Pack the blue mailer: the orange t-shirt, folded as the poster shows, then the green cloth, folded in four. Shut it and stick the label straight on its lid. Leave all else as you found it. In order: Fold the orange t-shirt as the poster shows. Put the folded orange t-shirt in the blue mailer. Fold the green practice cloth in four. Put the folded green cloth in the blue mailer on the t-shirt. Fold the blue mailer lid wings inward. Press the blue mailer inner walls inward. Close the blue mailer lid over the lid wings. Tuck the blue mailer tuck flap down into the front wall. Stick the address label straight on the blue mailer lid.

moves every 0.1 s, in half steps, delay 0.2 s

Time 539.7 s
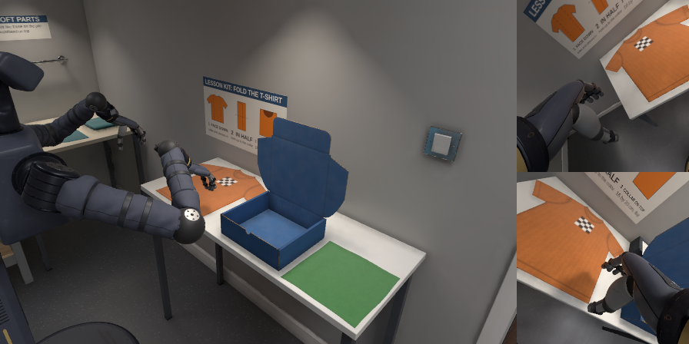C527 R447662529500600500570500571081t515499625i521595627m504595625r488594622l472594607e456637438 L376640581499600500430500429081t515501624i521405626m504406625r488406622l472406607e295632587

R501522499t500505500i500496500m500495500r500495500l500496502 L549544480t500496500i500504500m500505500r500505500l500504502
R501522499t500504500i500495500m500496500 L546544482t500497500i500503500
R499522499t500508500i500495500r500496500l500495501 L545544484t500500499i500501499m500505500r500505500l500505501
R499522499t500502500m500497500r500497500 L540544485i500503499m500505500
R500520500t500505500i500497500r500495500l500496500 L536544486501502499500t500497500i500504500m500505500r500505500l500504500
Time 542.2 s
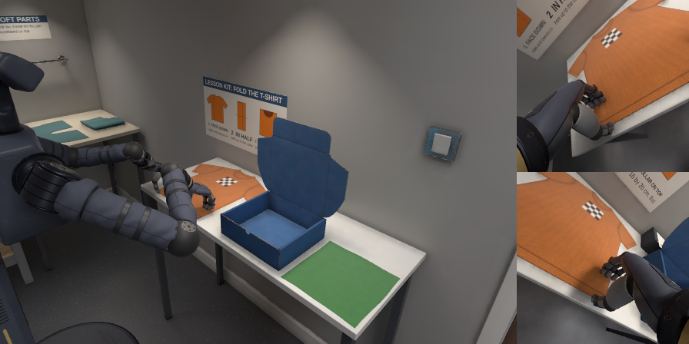C527 R447680529500600500570500571046t515517624i521578625m504578625r488578622l472580609e453643434 L405682570500600501429500429045t515483624i521423625m504423625r488422622l472420609e312651576

R500506500 L500506500
R500508500
R500508500 Lt500501501m499499501
R500506500 L499506499499500501500
R500506500 Li501500501
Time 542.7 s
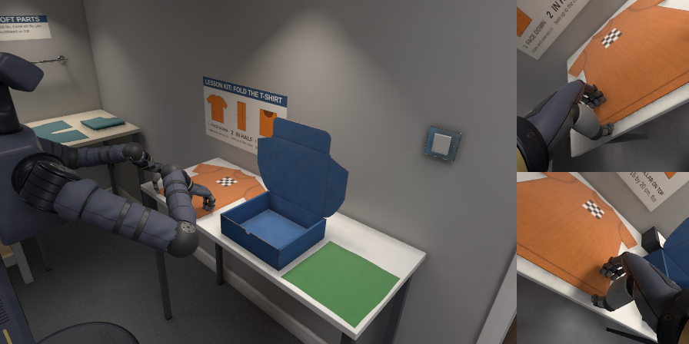C527 R447682529500600500570500571046t515517624i521578625m504578625r488578622l472580609e453644434 L405682570501600501429501429046t515483624i521423625m504423625r488422622l472420609e312651576

R501508499
R500508500i501499500
hold
Lm500499500
Rm499500501 L500508500
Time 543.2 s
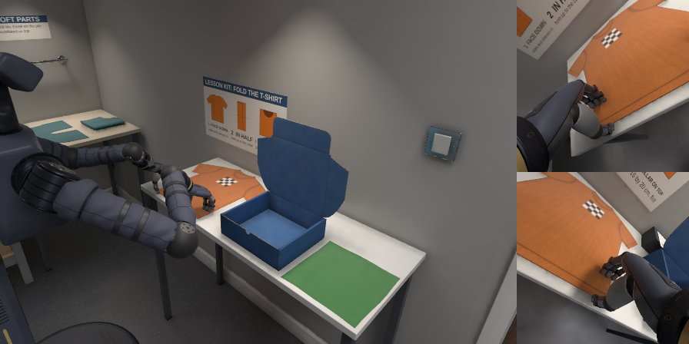C527 R447682529501600501571499571046t515517624i521577625m504577625r488578622l472580609e452644434 L405682570501600501430501429047t515484625i521423626m504423625r488422622l472420609e312651576

hold
L500508500499500501500i500501500
R500508500500500500500t500499500 L500508500501500499500i500501499
R500508497501500499500 L499508499504500496500
R500508497501500499500
Rt499500500r500497500l500497500 L500508500t500499500r500503500l500503500
Rt500506499i500496499m501498499r500493500l500493500 Lt501492499i500503500m500502500r500506500l500506500
Rt500513498i499493499m501496499 L501506501t501485497i500507499m500505499
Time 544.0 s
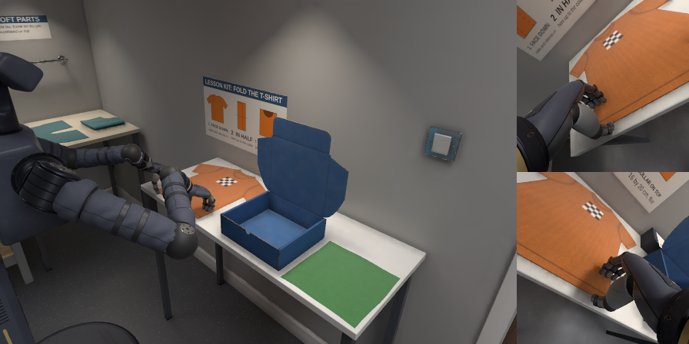C527 R447682529502600503570497571045t515517624i521577625m503577626r488578622l472580609e452645433 L405682570503600503430504429046t515483625i521424625m504422625r488422622l472420609e311652576

Rt501517497i499491499m500495499 L501506501t502479496i499510499m500506499l500504500
Rt501518496i499491499m500494499r500498500l500498500 Lt502480495i499511498m500507498r500503500l500504500
Rt501515496i500491498m500493499r500497500l500496500 L500504500t501488497m500506499r500504500l500504500
R499506499t500506499i500495499m500495500r500495500l500495500 L499504499t500498500i500504500m500504500r500505500l500505500
Rt500498502i500498501r500495500l501495500 L499504499t499505502r500505500l500505500
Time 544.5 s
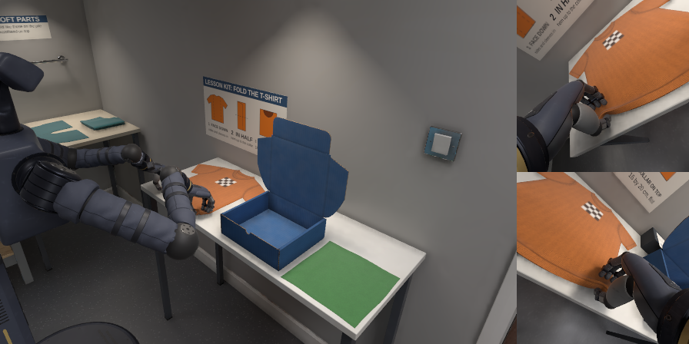C527 R447682529502600502570497571019t516535621i520567624m504571624r488571622l472573609e452645433 L405682570503600503430504429016t517462620i520434624m504429624r488429622l472427609e311652576

Rt499494503i500501501m500499501r500495500l501496500 L500506500t499508503i501499501m500501501r500504500l500504500
Rt499493502i500501501l500496500 Lt499507503r500503500l500504500
Rt499495502m500499501r500497500l500497500 L500508500t499506502i500498501r500502500
R500508500t500495502r500498500 Lm500500501r500502500
Rt500497501i500502501l500499500 Li500498501
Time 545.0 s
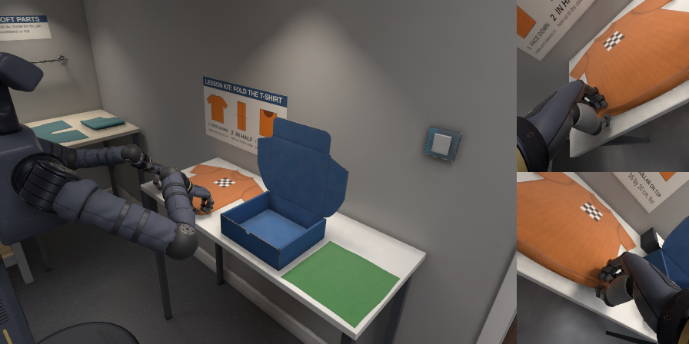C527 R447682529502600503570497571017t516533622i521564624m504567624r488564622l472566609e452645433 L405682570503600503430505429017t516466622i521436624m504432624r488436622l472434610e311652576

Rt500496501i500503501m500501501r500501500l500501500 Lt500506501i500497501r500499500l500499500
R500508500t500493501i500504501m500503501r500506500l500506500 Lt500508502i500495501m500498501r500495500l500495500
Rt500491501i500505501m500504501r500508500l500508500 L499508499t499509502i500494501m500497501r500492500l500492500
R500506500i501505501m500504501l500507500 Lt499509502
Rt499492501i501505500m500504500 Lt499510502i500495501m500497501
R500508500t499493501i501505500m500504500 Lt499510501
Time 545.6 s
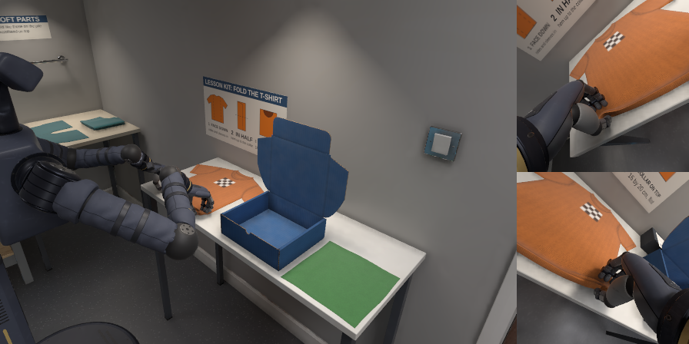C527 R447682529502600503570497571025t515528624i521567625m504568625r488569622l472571609e452645433 L405682570504600503430505429024t515470623i521432625m504431625r488431622l472429610e311652576

L500508500t499511501
Rt500498501i500499501m500499501r500498500l500498500 Lt500504501i501500500r500504500l501504500
Rt500507499i499496500m500498500r500496500l500496500 Lt500495500i500503500m500501500r500506500l501506500
R499506499t501517496i499491498m500495499 Lt501488498i500506499m500503499
Rt502526492i499487496m500493498r500497500l500496500 L500508500t501483496i499509498m500505499
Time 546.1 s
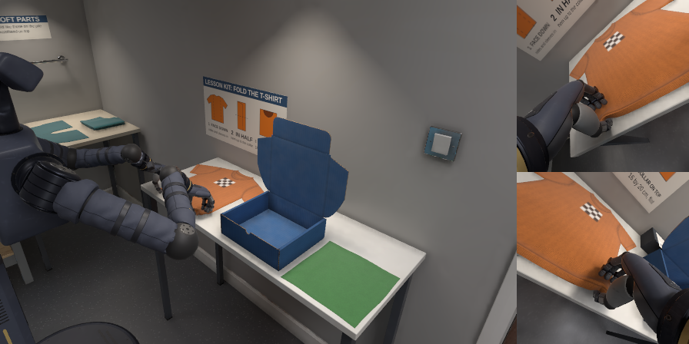C527 R447682529502600503570497571031t515525624i521571626m504571625r488570622l472572609e452645433 L405682570503600503430504429031t515475624i521429626m504430625r488431622l472429610e311652576

R503506500t502521493i500488497m500493499r500497500l500497500 Lt502483495i500509498m500505499r500502500l500502500
R501506499t501512496m500495499r500497500l500496500 Lt501488496i500507498m500504499r500502500l500502500
Rt500503499i500496499m500497500r500496500l500496500 Lt500495499i500504499r500503500l500503500
Rt500500501i500498500r500496500 Lt499501501i500501500m500501500
R500506500t500498501l500497500 Li500501500r500502500l500502500
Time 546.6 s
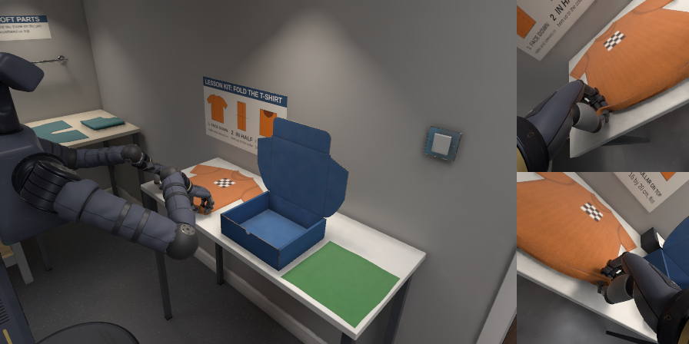C527 R447682529502600502570497571002t516545619i521561623m504564623r488564622l472566610e452645433 L405682570503600503430504429005t517457620i521439624m504436624r488436622l473434610e311652576

Rt500498501r500498500 Lt500498500i500503500m500502501r500502500l500502500
R500506500t500501500i500497500r500498500 L500506500t501495498i500504499m500503500
Rt501510497i500493499m500497500 Lt502487495i500509498m500505499
Rt502515493i499491497m500495499l500499500 Lt502483492i499511496m500506498r500502500l500502500
Rt502520490i499487495m500493498r500499500l500498500 Lt502480490i499513495m501506498
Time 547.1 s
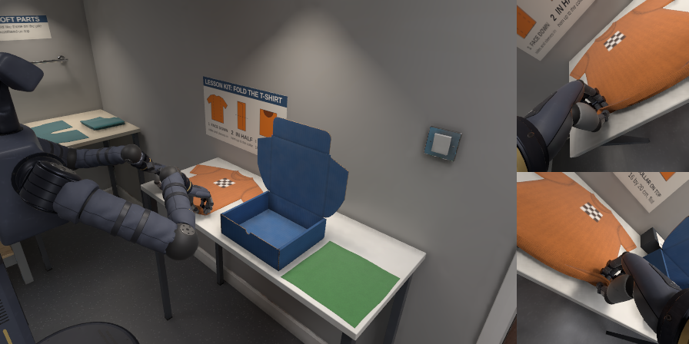C527 R447682529502600503570496571002t516543621i521559624m504562623r488560622l472562610e452645433 L405682570503600503430505429002t516456620i521440624m504438624r488439622l473438610e311652576

Rt502521489i499486495m500492498r500498500 Lt503479490i499514495m501506498l500502500
Rt503521489 Lt503479489i500515495r500501500
Ri500485495l501498500 Lt503479489m500506498r500501500l500501500
Rt503522488i500484494m501492497r500498500 L500506500t503478489i499517494m500507498r500502500l500502500
Rt503523488l500498500 L501506499
Lt502478488r500502500
Rm500492497l500499500 Lt503477488i499518494m500507498l500501500
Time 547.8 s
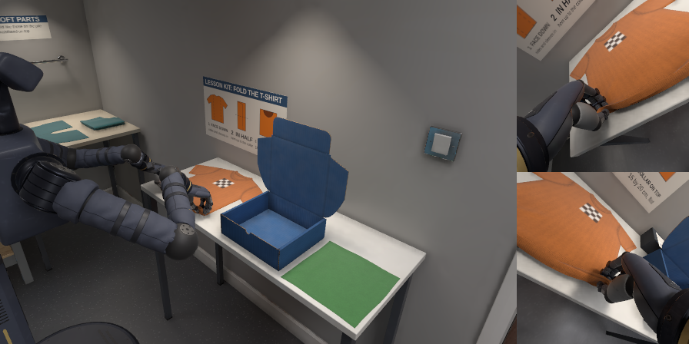C527 R447682529502600503570496571000t516545621i521559624m504560624r488557622l473559610e452645433 L405682570504600503430505429000t517455621i521440625m504441624r488442622l473441610e311652576

Rm500491497r500499500 L499506501i500518493r500502500
R499506501l500499500 Lm500507497l500501500
Rt503523488i498484494 Lt503476487i500519493m501508497l500502500
Lr500501500
Ri499483494l500499500
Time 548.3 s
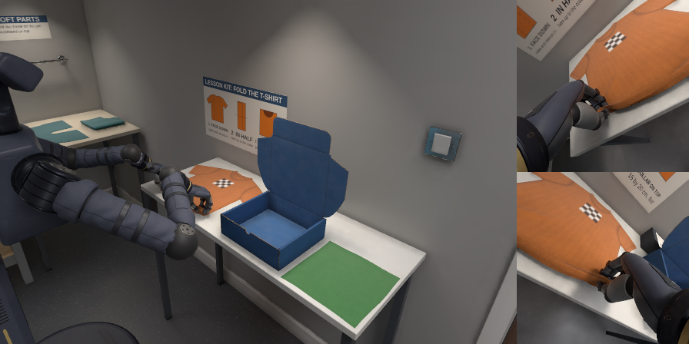C527 R447682529502600503570497571000t516545621i521559624m504559624r488555622l472557610e452645433 L405682570503600503430505429000t517454621i522440625m504443624r488445622l473443610e310652576

Rt503524487i500482493m501491496r500499500 Lt502476487m500507497
R501508499 L501508499r500501500
R501508499l500499500 Lt502475487i497519492
hold
Li498520492l500501500
hold
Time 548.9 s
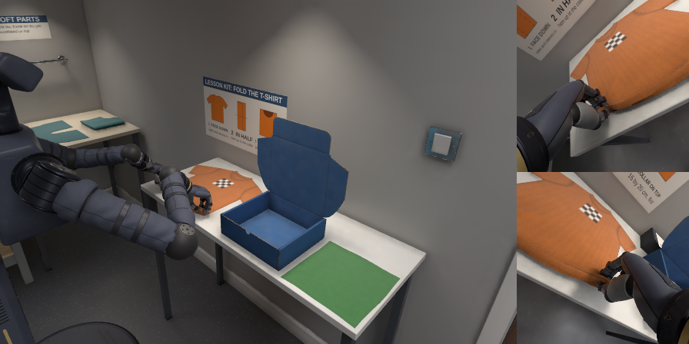C527 R447682529502600503570496571000t516545621i521558625m504559625r488554622l472556610e452645433 L405682570504600503430505429000t517454621i520440625m504444624r488446622l473444609e311652576

Lm501507497
R500508500
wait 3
R501498499499500499500 L501498501
R501488499 L501488501500500500500
R501476501503500497500 L500476500503500497500i500521492
R499468501504500496500t503524487 L497468500r500501500
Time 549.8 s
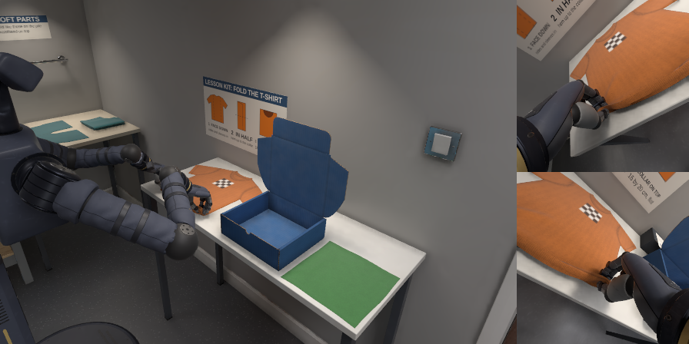C527 R447681528503600502570496571000t516545621i521559625m504559625r488554622l472556609e453644433 L405681570503600503430504429000t516454621i520439626m504443624r488446622l473445609e311652576

R496466498504500496500 L499464499503502497500t503475486
R499464499504502496500 L500464500504502496500
R500460500504500496500 L499462501504500496500l500501500
R499458499504500496500 L497458500504500496500
R497456497506500495500 L496456498506500495500
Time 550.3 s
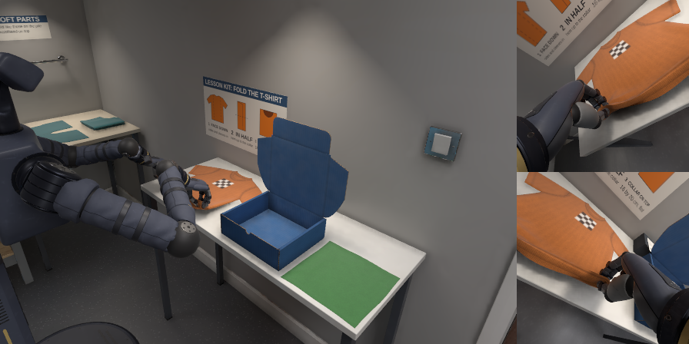C527 R447672529507600506571491570000t516546621i521559625m504559624r488554622l472556609e454642433 L405672570507600506429509430000t518454621i522439626m504444624r488447622l473445609e312649578

R496454498506500492500 L497454497507500493500
R496452498505500493500e510480505 L496452498506500495500m500507496e507480510
R496452498506500495500 L496452498506500495500m500507497e505478512
R496452498507500493500 L496452498507500493500
R494452497507500493500 L494452497507500493500
